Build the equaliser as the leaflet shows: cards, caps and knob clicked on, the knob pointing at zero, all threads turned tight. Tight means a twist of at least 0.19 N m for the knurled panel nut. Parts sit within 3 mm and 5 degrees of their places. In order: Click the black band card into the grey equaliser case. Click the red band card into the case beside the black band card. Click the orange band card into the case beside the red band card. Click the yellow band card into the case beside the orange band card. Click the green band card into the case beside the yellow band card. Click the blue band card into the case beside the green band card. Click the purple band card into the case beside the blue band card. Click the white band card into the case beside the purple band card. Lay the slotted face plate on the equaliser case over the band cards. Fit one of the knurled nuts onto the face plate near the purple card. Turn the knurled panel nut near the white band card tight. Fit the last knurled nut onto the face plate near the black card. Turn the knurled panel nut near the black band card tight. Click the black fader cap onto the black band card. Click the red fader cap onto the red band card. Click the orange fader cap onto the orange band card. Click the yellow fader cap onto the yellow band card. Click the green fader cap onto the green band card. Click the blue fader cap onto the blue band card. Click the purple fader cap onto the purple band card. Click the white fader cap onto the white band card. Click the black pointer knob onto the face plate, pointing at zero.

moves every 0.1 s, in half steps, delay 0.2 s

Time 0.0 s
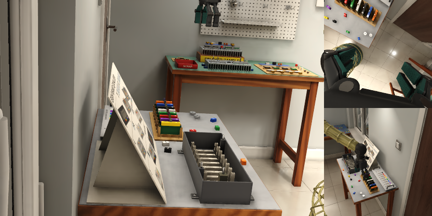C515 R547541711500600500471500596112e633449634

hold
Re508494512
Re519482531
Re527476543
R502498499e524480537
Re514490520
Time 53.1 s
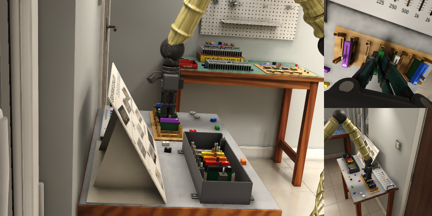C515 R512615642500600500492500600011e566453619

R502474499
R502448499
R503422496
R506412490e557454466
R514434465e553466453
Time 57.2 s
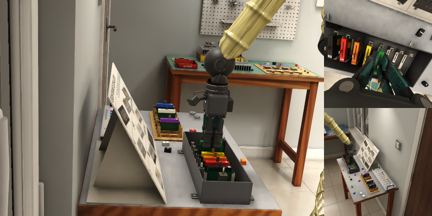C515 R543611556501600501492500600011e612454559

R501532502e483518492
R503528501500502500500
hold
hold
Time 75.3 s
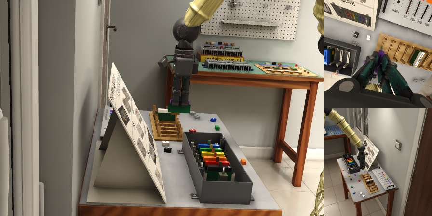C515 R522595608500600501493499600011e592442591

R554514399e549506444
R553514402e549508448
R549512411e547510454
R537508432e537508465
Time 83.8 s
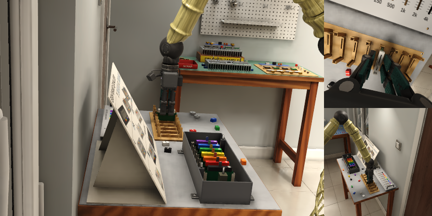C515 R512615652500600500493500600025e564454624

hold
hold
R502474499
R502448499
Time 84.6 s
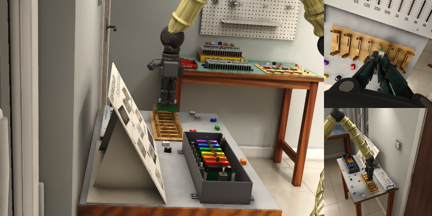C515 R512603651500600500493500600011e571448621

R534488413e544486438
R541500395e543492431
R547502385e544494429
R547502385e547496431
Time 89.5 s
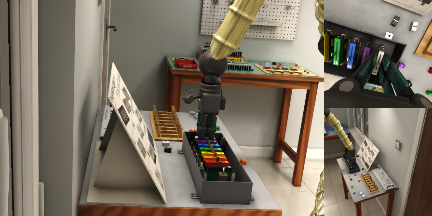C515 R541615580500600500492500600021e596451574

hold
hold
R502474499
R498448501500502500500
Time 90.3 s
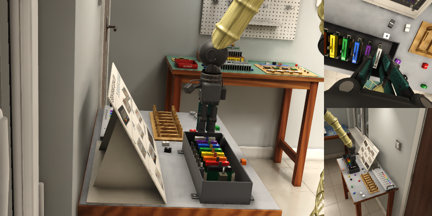C515 R540606581500600500494500600020e604446573

R432510594502538499540e440524522
R430514601500542500540e430530526
R433514602500544500526
R431512603500544500500
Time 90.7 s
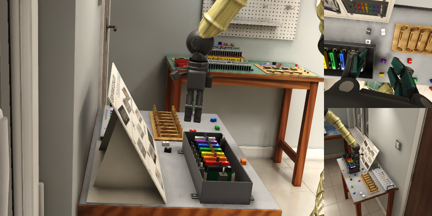C515 R529602597500600500516500599074e597447578

R430514604501544502500
R429514602501542502500e433544527
R430514601503542501500e434550524
R431512603503544501500e434550533
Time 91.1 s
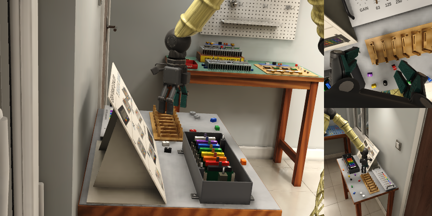C515 R514605619500600499548501588100e581454586

R431512603501544502500e436550537
R430514604501542502500e436554539
R429514602501542502500e436558543
R430512601501542502500
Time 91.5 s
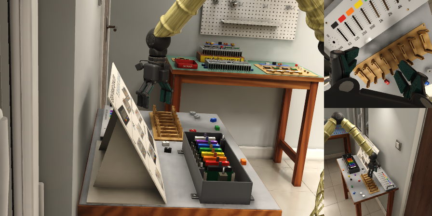C515 R498608642500600499574500567100e567466592

R431512603501544502500
R431512603501544502500
R433512598501542502500e449564555
R439510591501538502500e454564553
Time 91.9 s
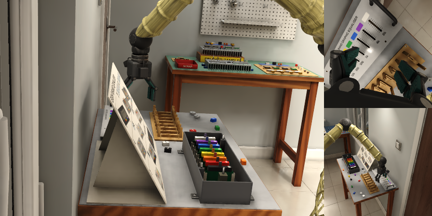C515 R482611665501600500592500539100e553479603

R452508571501530502500
R468504548501520502500
R485498520
R501494502502502504500
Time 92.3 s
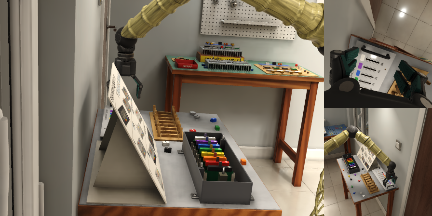C515 R468614684501600499599499512100e542492615

hold
hold
hold
hold
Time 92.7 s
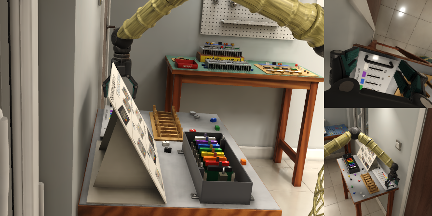C515 R465615688500600500600500507100e543491615

hold
hold
R505500496
R504502494
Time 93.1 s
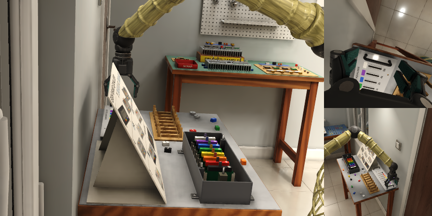C515 R466613688500600500600500507100e544489613

R502504495
hold
hold
hold
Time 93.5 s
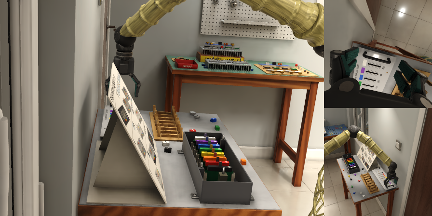C515 R467613686499600500600501507100e544489613

R493528503499500498500
R489548505
R492554506
R494544505e484534514
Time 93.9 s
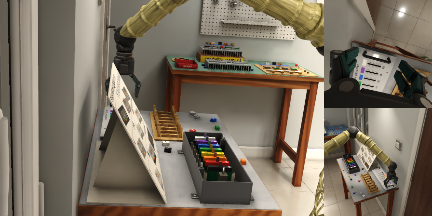C515 R467614686500600500600500507100e542493615

R496526502
hold
hold
R509490496
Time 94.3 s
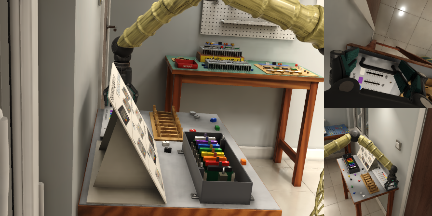C515 R465624687501600500600499507100e539500618

hold
R508490494500500500474
hold
hold
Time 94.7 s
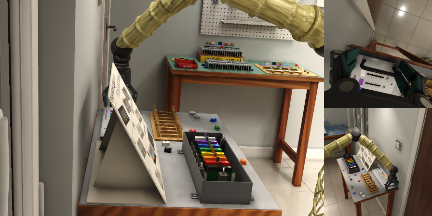C515 R465624687501600500600499507100e540497617

R507502497501498502500
hold
hold
hold
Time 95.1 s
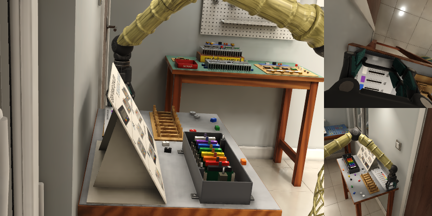C515 R466622687500600500600500508075e541495616

hold
R496506502
hold
R495508504
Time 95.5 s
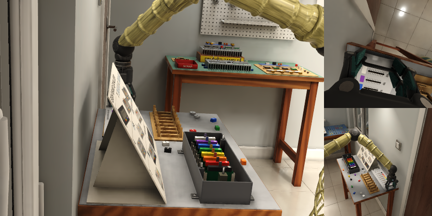C515 R466622686500600500600500508074e540497617

R494508505
R494508507
R494508507
hold
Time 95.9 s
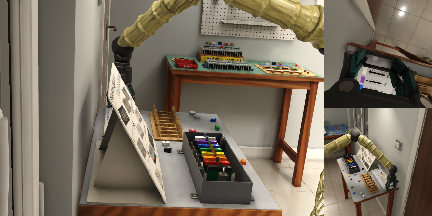C515 R465623687501600500600499508075e539499618

hold
hold
hold
R501506502497502499500
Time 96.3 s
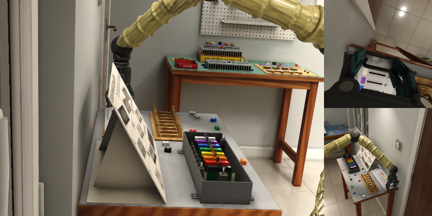C515 R465623687500600500600500508075e538500620

R501506502493502499500
R501506502491500500500
R503506501491500500500
R503504501492500497500
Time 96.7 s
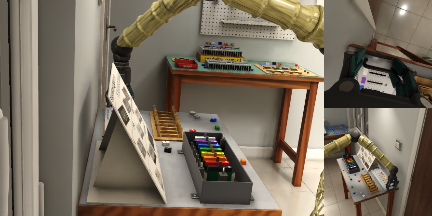C515 R465623687500600497600500508075e538500622

R503502501492500497500
R503502501491502500500
R504500500491502500500
R503496501495500498500
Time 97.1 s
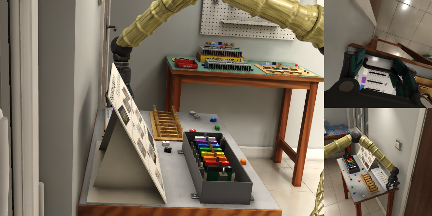C515 R464624688501600491600500508074e538499627

R502488504495500498500
R507472510
R515454517
R534438521498500501500e510470502
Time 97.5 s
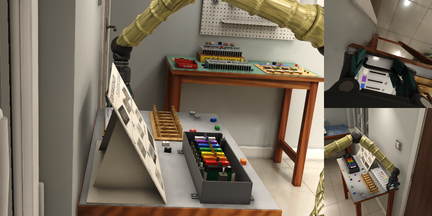C515 R464623688501599487600500508074e538497630

R558432519e514464502
R585438511
R607448503
R623456498497500499500
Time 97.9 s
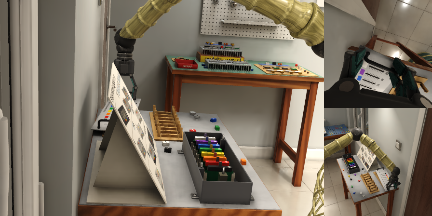C515 R469615695502599487600499508074e542487626

R633462492e503486525
R634468488e495496531
R626474485e489504534
R608482471e485514525
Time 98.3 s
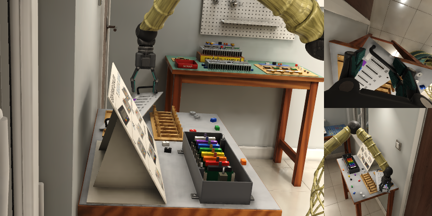C515 R492608698501599487600500507074e553469621

R587490455e484520512
R563498433e484524494
R542504412e489524476
R524510396e496522460
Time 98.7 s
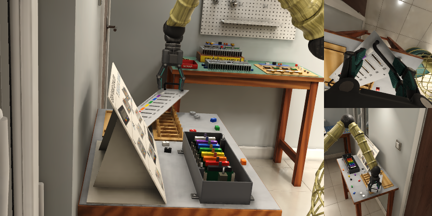C515 R517602692500599487600501507074e562458617

R512514388e505518449
R505516389e516510440
R503518393e531500435
R509514387e544496429
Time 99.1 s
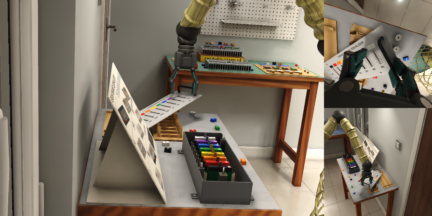C515 R527601668500599487600501506073e568457604

R521498380e555492423
R530492375e560492425
R532492375e560496430
R529494374e557502433
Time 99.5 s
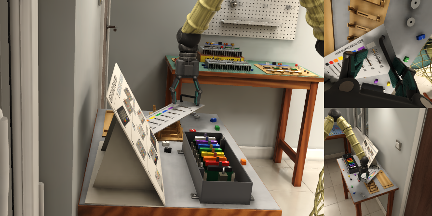C515 R528604644502599486600499506073e578456587

R523498379498498501500e555504439
R514502389e555504443
R510506398e556504449
R514504407e549506459
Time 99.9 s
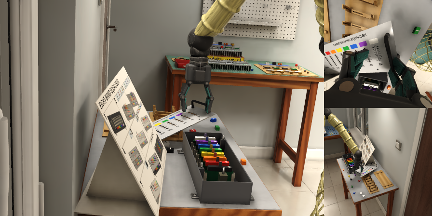C515 R536603615501599488600500507072e594457570

R514502423e537508467
R508504446e525508477
R501508464e513506485
R500506482
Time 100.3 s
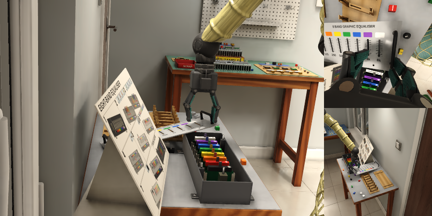C515 R538605595501599487600500507072e605459559

hold
hold
hold
hold
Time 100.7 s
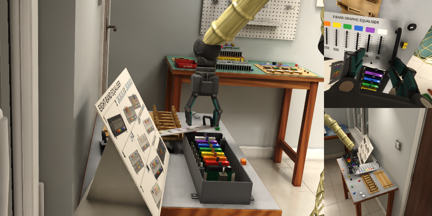C515 R539606590502599486600499507074e607460557

hold
hold
hold
R502498499
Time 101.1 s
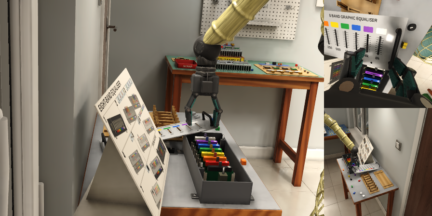C515 R539606591502599486600499507074e607460557

R504494498
R504494498
hold
hold
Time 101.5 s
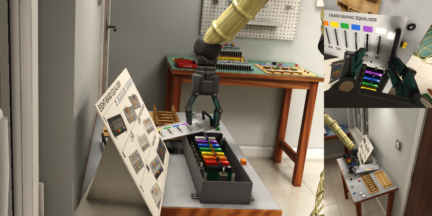C515 R539605590502599486600499507074e607459557

R500496500
R500480500
R503462501
R503452501500502500500
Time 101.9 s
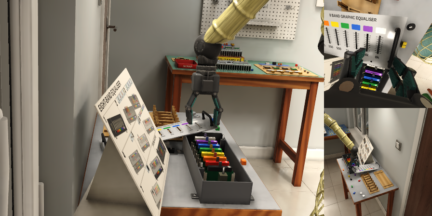C515 R539604590502599486600499507074e608459557

R501454502502506499526e535486495
R498468505504518500500e534504479
R500484509509532500500
R501496513512544497500
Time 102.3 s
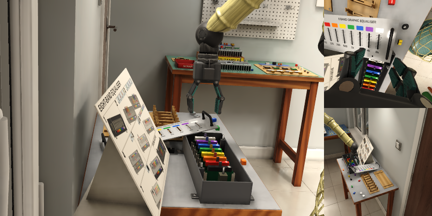C515 R539595591501599487600499504080e614455558

R501500517514550496500
R501502517514552496500
R501500515513554494500e513548456
R502500514512554492500e506548462
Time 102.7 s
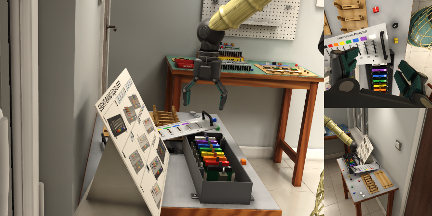C515 R539594594500600495595498470100e620461550

R501500515511552490500e499544470
R501500517511552490500e492540477
R503500516508552489500e487536482
R502500514508552489500
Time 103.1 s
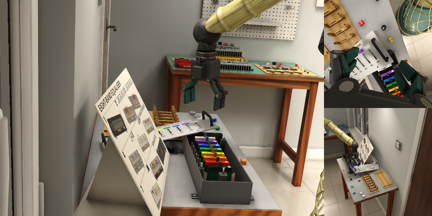C515 R539594597507600503575497434100e621471542

R502502514507552488500
R502502514506550489500
R502504514504546489500
R502510508501532493500
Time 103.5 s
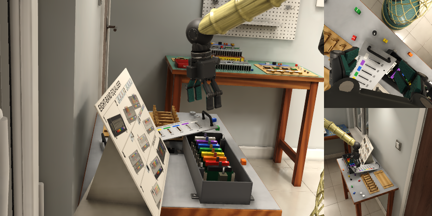C515 R540594600517598504543496410100e617478539

R502518504500516496500e481518498
R501514502501506497500
hold
hold
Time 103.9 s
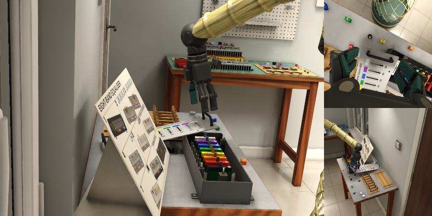C515 R540597602523597501523496403100e612481539

R503500501
hold
hold
R509510496499500503500
